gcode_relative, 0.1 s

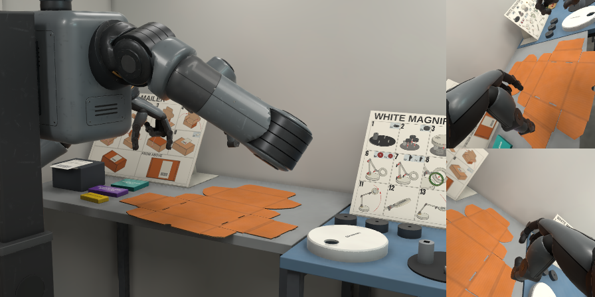R 479 -147 210, 16 1 -99, 99 5 16, 18, tips 17 23 108, 26 70 109, 6 44 75, -13 40 67. L 465 147 175, -2 0 -100, -84 55 1, 49, tips 16 -2 124, 28 -91 125, 6 -44 75, -13 -40 67. Base. Camera -766 -1060 494, 77 60 -19, 62 -79 1

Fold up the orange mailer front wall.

T1 G91 G1 X-2.7 Y2.6 Z-4.0 A0.0 B-0.5 C0.0 S18.1
T2 G91 G1 X2.3 Y-3.9 Z-2.5 A0.0 B0.0 C-2.0 S48.6
